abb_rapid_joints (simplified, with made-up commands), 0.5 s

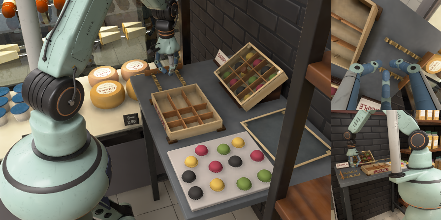R joints -41 32 99 -8 45 -44, 377 331 63, 0 -3 -100, -1 100 -3, 19, tips 0 -18 147, 15 9 146, -15 9 147. Torso joints 282. Base. Camera 106 -757 732, 17 77 -61, 96 -27 -7
MoveAbsJ [-40.8,32.1,98.9,-8.4,44.7,-44.0], v10, fine, tool0;
g_MoveTo 19.4;
Set_thumb [0.0,-17.9,146.7];
Set_index [15.2,8.9,146.5];
Set_middle [-15.1,9.0,146.5];
Set_torso [282.4];
Set_base [0.0,0.0,0.0];

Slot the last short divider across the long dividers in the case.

MoveAbsJ [-48.0,41.7,81.5,-7.4,52.2,-38.3], v300, fine, tool0;
g_MoveTo 19.8;
Set_thumb [0.0,-18.1,146.8];
Set_index [15.4,8.8,146.4];
Set_middle [-14.7,9.1,146.5];
Set_base [-0.2,0.1,0.0];
